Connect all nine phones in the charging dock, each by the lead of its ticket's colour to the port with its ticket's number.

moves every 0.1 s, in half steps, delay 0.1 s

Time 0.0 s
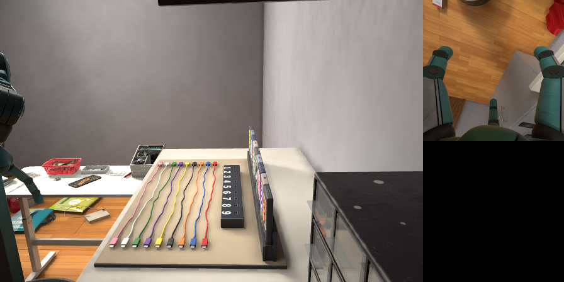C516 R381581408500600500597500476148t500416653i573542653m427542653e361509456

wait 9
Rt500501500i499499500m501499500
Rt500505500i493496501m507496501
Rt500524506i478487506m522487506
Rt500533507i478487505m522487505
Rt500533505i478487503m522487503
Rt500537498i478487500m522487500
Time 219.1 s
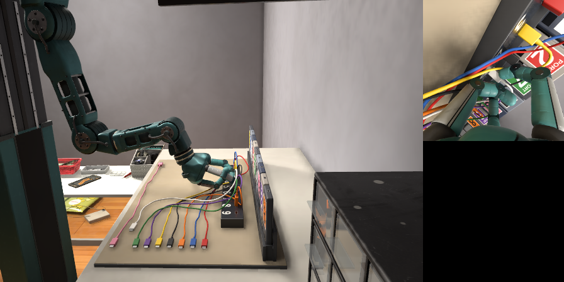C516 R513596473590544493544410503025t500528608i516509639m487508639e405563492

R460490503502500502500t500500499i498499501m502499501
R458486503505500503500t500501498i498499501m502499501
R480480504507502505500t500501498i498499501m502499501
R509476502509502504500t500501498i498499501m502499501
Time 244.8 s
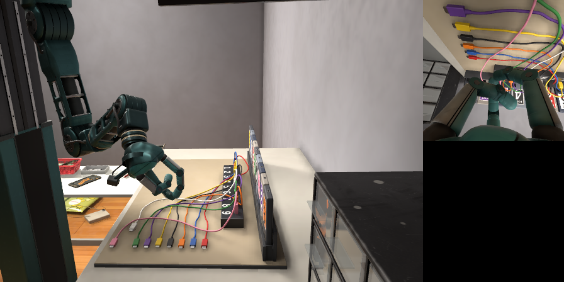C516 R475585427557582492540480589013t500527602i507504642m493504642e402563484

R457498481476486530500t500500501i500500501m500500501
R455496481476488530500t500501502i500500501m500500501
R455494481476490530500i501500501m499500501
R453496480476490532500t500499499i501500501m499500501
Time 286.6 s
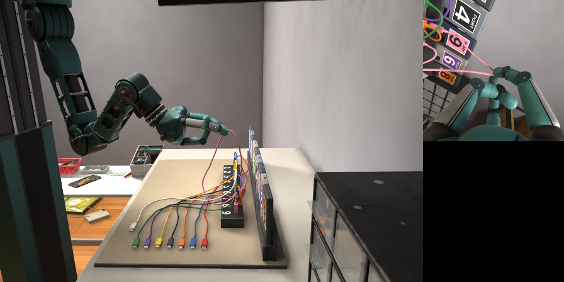C516 R505550444598520495520402499015t500528602i507504651m491505652e409560479

hold
Rt500500501
R502494500502500498500
R504478499500500492500t500501502
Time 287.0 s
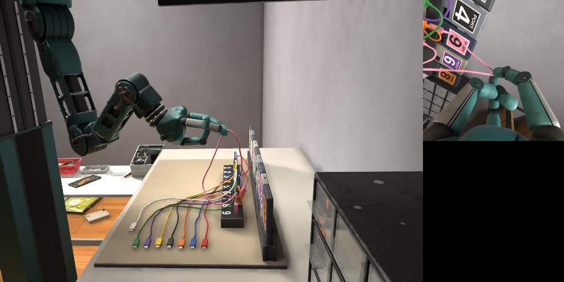C516 R505550444598520494520402499015t500528602i507504651m491505652e409560479

R504460499499500488500t500501502
R500448502499498484500
R497442505500494480500t500499498
R487446507499490478500t500499499
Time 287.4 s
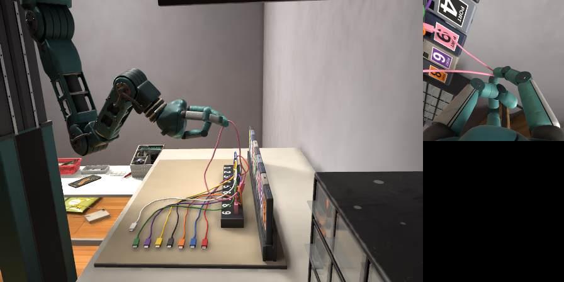C516 R505543444599512495512401500015t500529605i507504651m491505652e409560478

R478456511501484477500t500499498
R468474515502478479500
R463486516501474484500
R461496519501472487500
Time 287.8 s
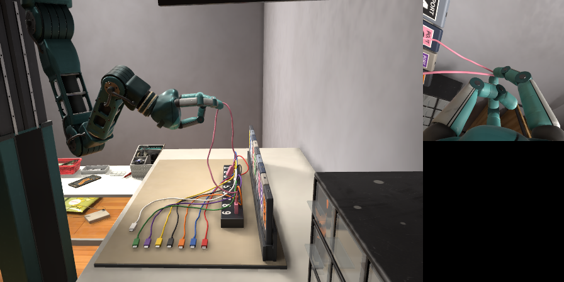C516 R502534447600497505497400500015t500528602i507504651m491505652e406560478

R461502521502472489500t500500501
R462508525502472491500t500501502
R463512526503470493500t500501502
R465516526501470496500
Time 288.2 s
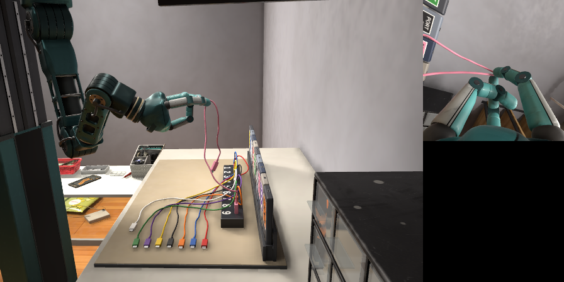C516 R494534452596489524490401498015t500528603i507504651m491505652e402561478

R465516528501470496500t500499498
R468518530501470496500t500499498
R468522533502470498500
R471526537500470498500t500500499
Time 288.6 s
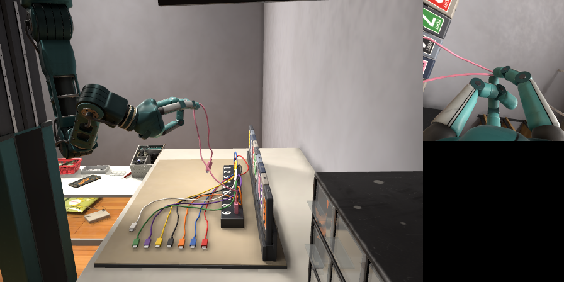C516 R486537458589486544487401494015t500528602i507504651m491505652e399562477

R474528538500470500500
R476530542500470502500t500500501
R479534545498470502500
R484536549497472503500t500501502
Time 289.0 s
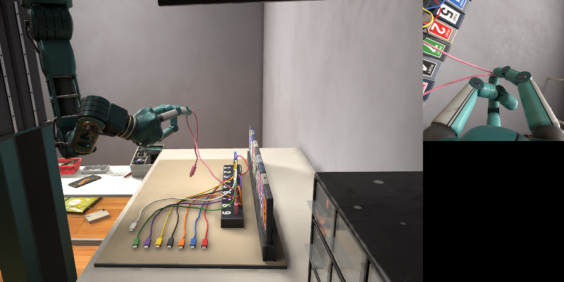C516 R480542467578485561488401491015t500528602i507504651m491505652e399562478

R488536550495476505500t500501502
R492536549495480505500
R495532544495484505500t500499498
R498526537495488505500t500499499
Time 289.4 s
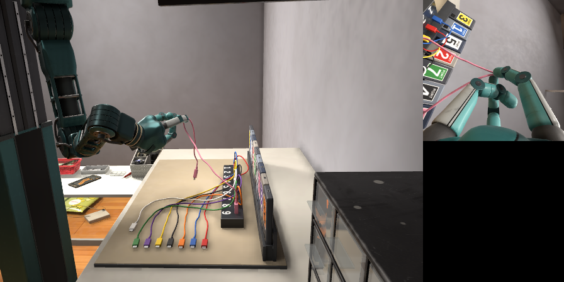C516 R477550477566489574493401492015t500529604i507504651m491505652e399563480

R500520527495492503500t500499498
R499512515
hold
hold
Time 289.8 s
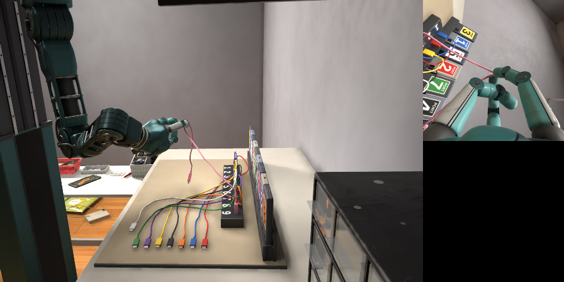C516 R477554483562493578495400494015t500528602i507504651m491505652e398563482

Rt500501501
Rt500501502
Rt500501502
hold
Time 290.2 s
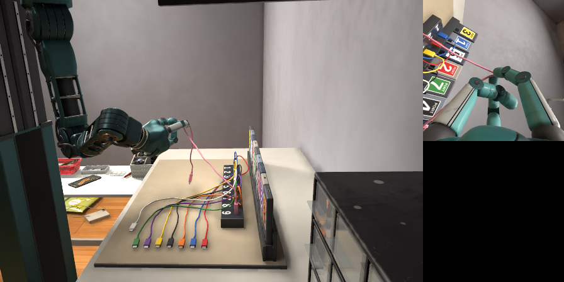C516 R477555483562493578495400495015t500529603i507504651m491505652e398563483

Rt500499498
R504498501t500499499
R515498501497502503500t500499498
R527498502495502505500
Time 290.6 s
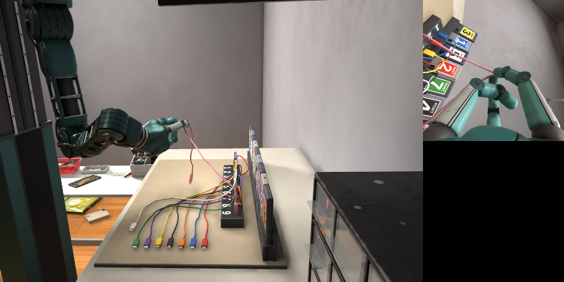C516 R477554483562493578495400495015t500528602i507504651m491505652e398563482

R535498503495504505500
R541500501495504505500t500500501
R544502503495506503500
R546504502493506504500t500501502
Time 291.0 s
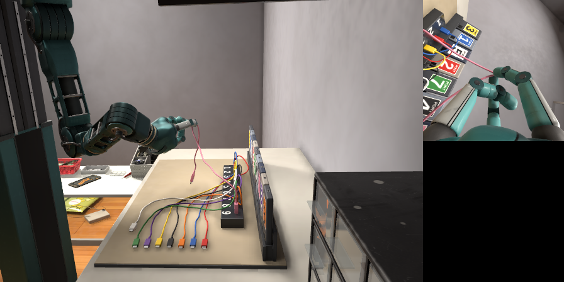C516 R484554483564498577499400498015t500528602i507504651m491505652e402562481

R541508501495506505500t500501502
R535512501495506505500
R522518499497506503500t500499498
R508520500498506500500t500499498
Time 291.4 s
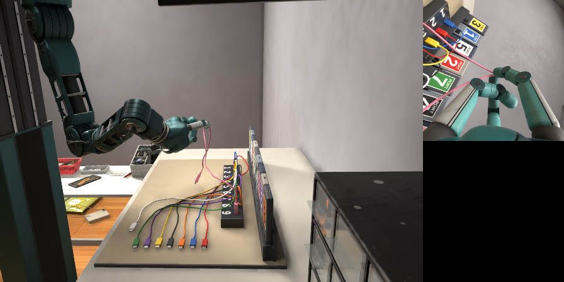C516 R493556483567502575502400502015t500529604i507504651m491505652e407561479

R487516499500506500500
R469510497t500500499
R456508493500504500500
R451512492500504500500t500500501
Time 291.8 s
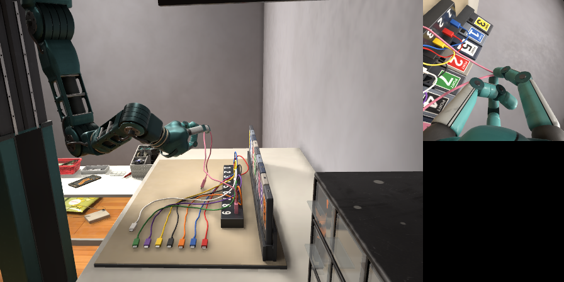C516 R491559483569503572502400503015t500528602i507504651m491505652e404562481

R451516492498504502500
R452518494498504502500t500500502
R454520494498504502500t500501502
R453522492498504502500t500501501
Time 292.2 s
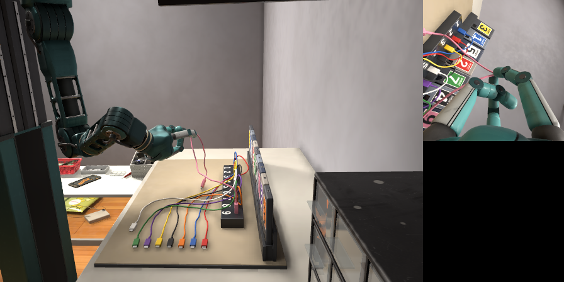C516 R481562481571505570503400503015t500528603i507504651m491505652e396564486

R453524492497502503500t500500498
R455526491497502503500t500499498
R458528493495502505500
R458530493495504505500t500499499
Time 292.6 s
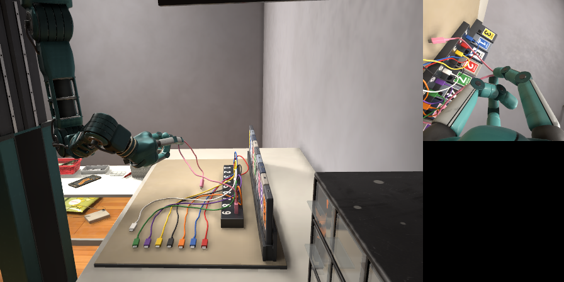C516 R472567480573507568505400505015t500529602i507504651m491505652e391565490

R460530494495502505500
R462534494493502508500t500500501
R464536494493502508500t500501501
R464536494491504508500t500501502
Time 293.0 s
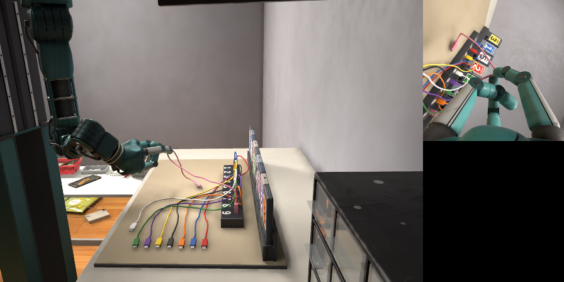C516 R463574479574513566509401509014t500528602i507504651m491505652e387565495

R466538493492504510500t500501502
R470540492490502510500
R474540495490502510500t500499498
R478538494490502510500t500499498
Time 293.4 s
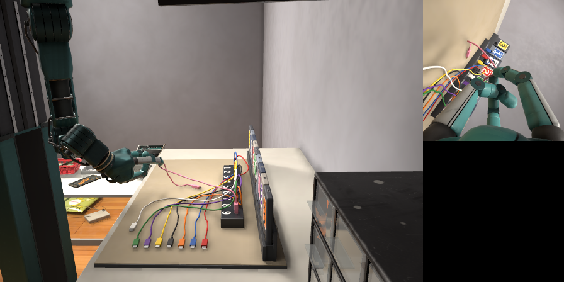C516 R457581477574520564515402513015t500529604i507504651m491505652e384565499

R485534495492502510500
R489528496494502510500t500500499
R494516499
R496506501t500500501
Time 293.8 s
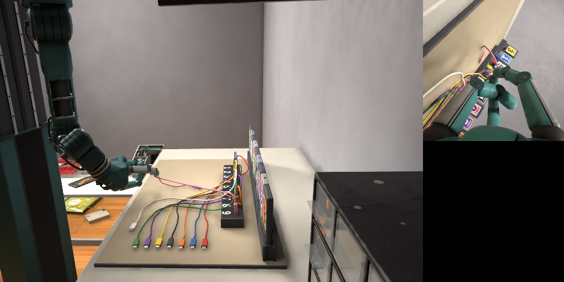C516 R453589476573530561523404519015t500528602i507504651m490506652e383565501

R498502502498500500500
R500500500t500501502
Rt500501502
Rt500501501
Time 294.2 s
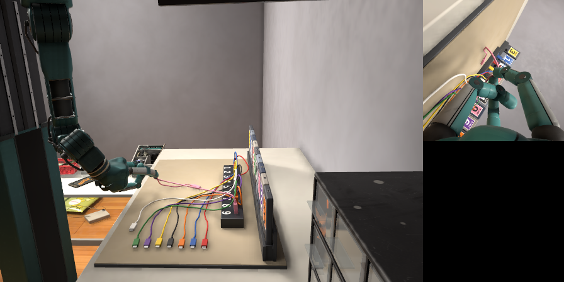C516 R452590476573531561523405520015t500528603i506504651m489506652e383565502

R503504497500500502500t500499498
R507508496t500499499
R511510494498500502500t500499498
R509508494
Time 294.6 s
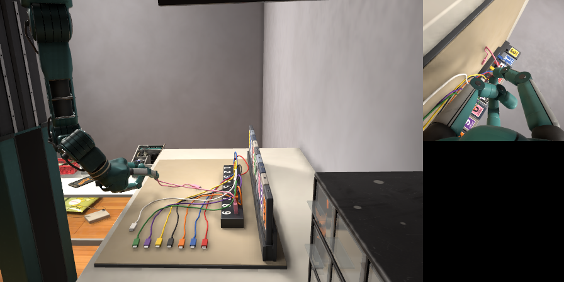C516 R453591476573532561524405520015t500528603i506504651m490506652e383565501

hold
hold
R500500500t500500501
Rt500501502i501501501m503498499
Rt500501502i505503500m497502500
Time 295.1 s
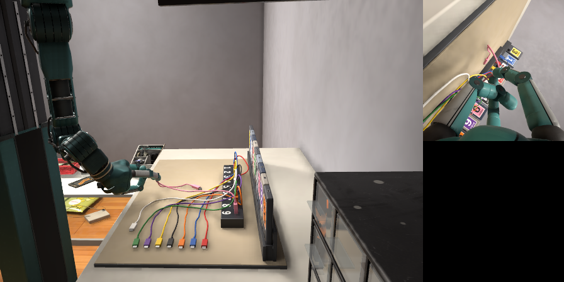C516 R454592475573532560525405521015t500528602i506504651m490506652e383565500

Ri505503500m495503500
Rt500499498i505503500
Rt500499499i506503502
Rt500499498
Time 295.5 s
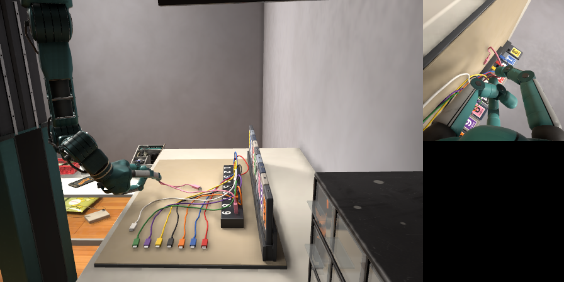C516 R454592475573532560525405521022t500529603i511506651m486508652e383565500

Ri503502501
hold
Rt500500501
hold
Rt500501502
Rt500501502
Rt500501502
Rt500501503
R506480499496498499500
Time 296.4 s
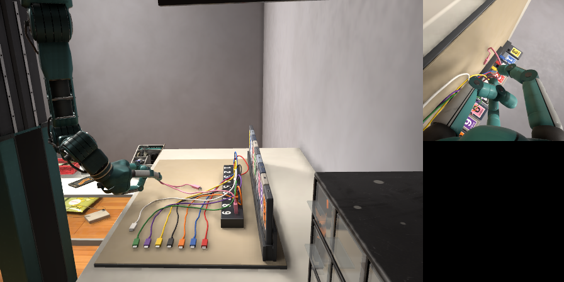C516 R454592475573532560525405521026t500529604i515509652m485509652e383565500

R516450497491494498500
R524440497481488498500
R527454502473482498500
R524474509469478499500
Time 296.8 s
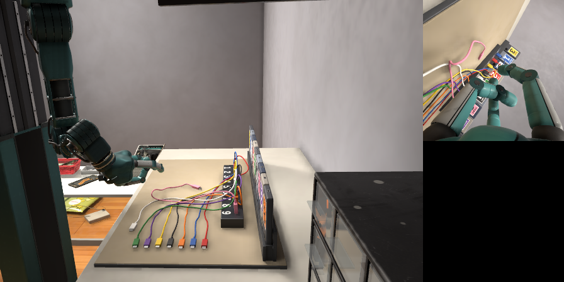C516 R457584474571536561523407528026t500530607i515509652m485509652e385565497

R522486516469476499500
R518496517469474500500
R514500517469474500500
R516504517469474500500
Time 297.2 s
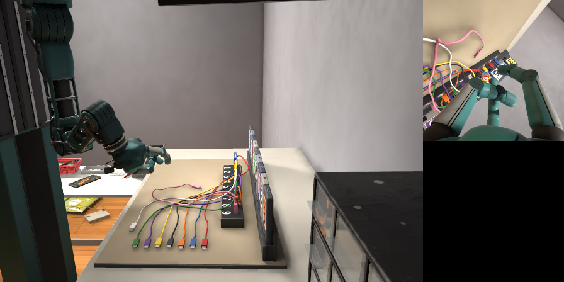C516 R461581477560550563516416551027t500530607i515509652m485509652e388565493

R517504515467476499500
R519506512467476497500
R519506512467476497500
R519506512469476497500
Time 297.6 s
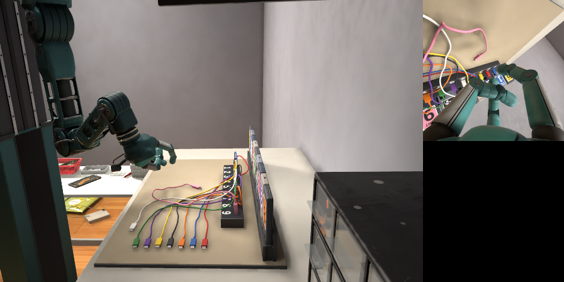C516 R464582480549564559505430571026t500530607i515509652m485509652e390565493

R519506510469476497500
R516508509469476497500
R518506508467476497500
R518506508467478497500
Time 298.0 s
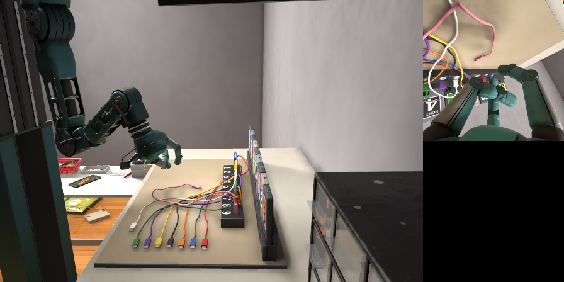C516 R468584482541576551491448585027t500530607i515509652m485509652e392565493

R518504508467478497500
R516504507467476497500
R516504507467476497500
R516504507467478497500
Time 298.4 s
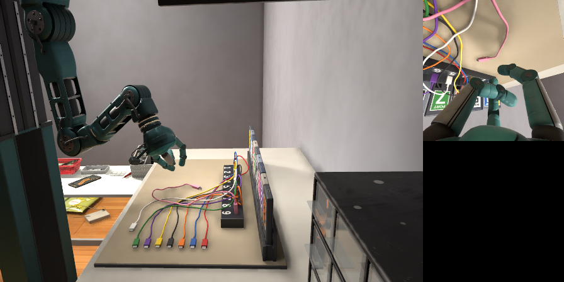C516 R471585483534586538475469592027t500530607i515509652m485509652e393565494

R516502507467478497500
R516500507467478497500
R516500507467478497500
R516500507467478497500
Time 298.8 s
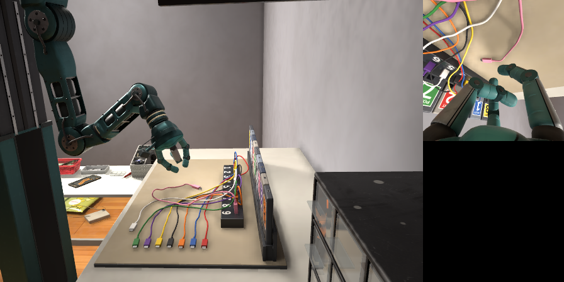C516 R475586483531593521460492591027t500530607i515509652m485509652e394565495

R516500507467478497500
R516498509467478497500
R514498509467478497500
R514500509466478495500
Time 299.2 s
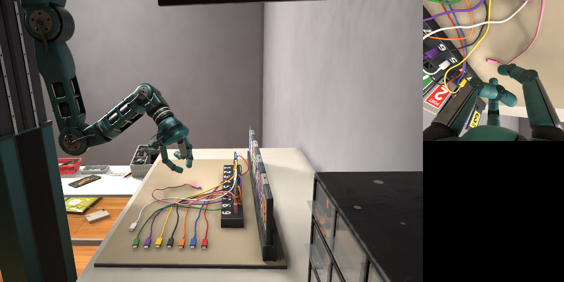C516 R478586484530595503446514583027t500530607i515509652m485509652e393565496

R515502511466478495500
R513506514466478495500
R513510514467478497500
R509528514471478496500
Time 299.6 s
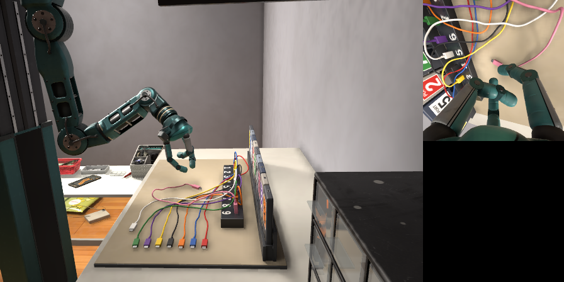C516 R481586486533593485435534568026t500530607i515509652m485509652e391565497

R503550514477480497500
R496550511485484499500
R497524505494492499500
hold
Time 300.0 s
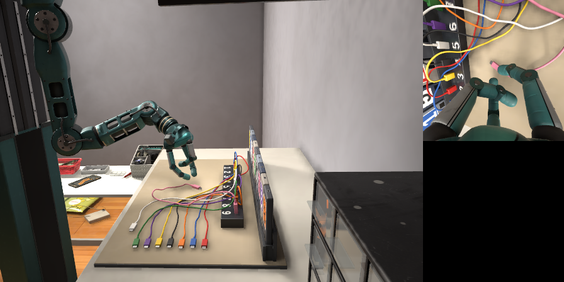C516 R482594488537589474427545551027t500530607i515509652m485509652e386565496

R502500500
hold
Rt500498502i503502500m497502500
R502502500t500474521i518510492m482510492
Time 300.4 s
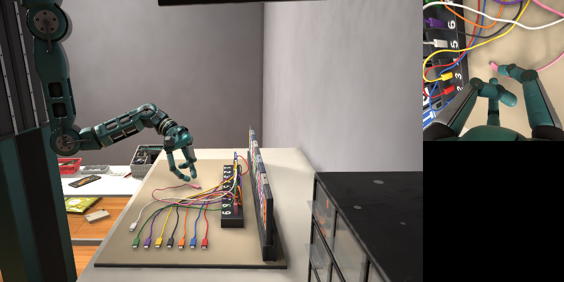C516 R482595488537589474426545550026t500530607i515509652m485509652e385565496

R505508497t500450529i512507484m487507484
R509512494t500455524m491505486
R511514494i499500491m501500491
R511514494500498500500i493496498m507496498
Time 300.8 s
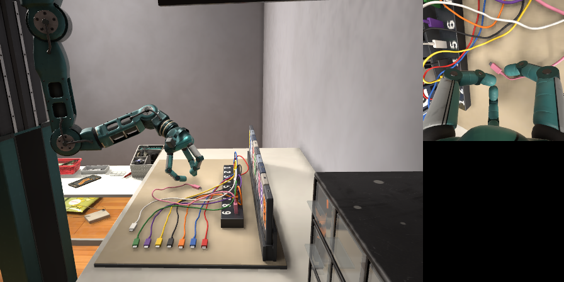C516 R483596488537589474427545550032t500488634i526515639m473515639e386565496

R511514494t500495500i495497499m505497499
R507516494t500499500i495497500m504497500
R503522497t500501500i499500500m500500499
R500526500t500507497i494496496m506496496
